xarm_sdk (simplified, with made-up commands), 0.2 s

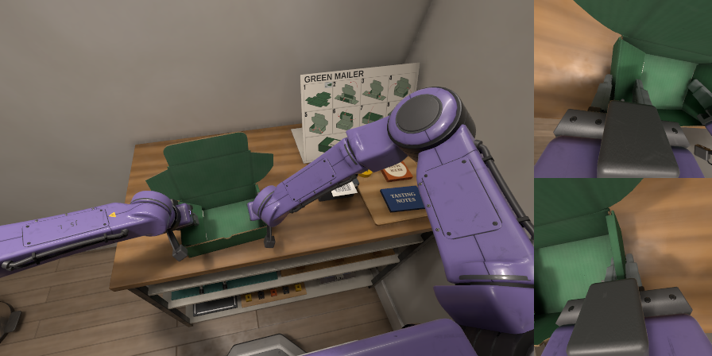R 520 -83 803, 50 4 -87, 7 -100 -1, 13. L 496 133 847, 38 -13 -92, 3 -99 15, 39. Base. Head -12 52. Camera 121 -15 1477, 60 -13 -79, -21 -98 0
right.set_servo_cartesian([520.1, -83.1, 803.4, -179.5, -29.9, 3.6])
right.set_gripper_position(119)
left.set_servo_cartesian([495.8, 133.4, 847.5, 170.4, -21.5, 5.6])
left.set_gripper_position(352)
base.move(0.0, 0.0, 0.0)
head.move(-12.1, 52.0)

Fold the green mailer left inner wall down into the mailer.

right.set_servo_cartesian([522.3, -83.8, 798.1, -179.3, -31.7, 3.7])
right.set_gripper_position(35)
left.set_servo_cartesian([502.4, 136.4, 830.9, 176.0, -28.5, 5.4])
left.set_gripper_position(349)
